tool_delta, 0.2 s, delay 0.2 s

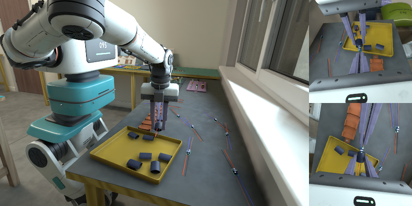R 26 306 585, 1 99 10, 99 0 -12, 30. L 35 307 657, -9 72 -69, -99 0 12, 5. Base. Camera 378, 1 34 94, 100 -3 0

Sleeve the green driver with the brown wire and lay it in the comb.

R500500500500500500497 L509500503500500500502 B500500500
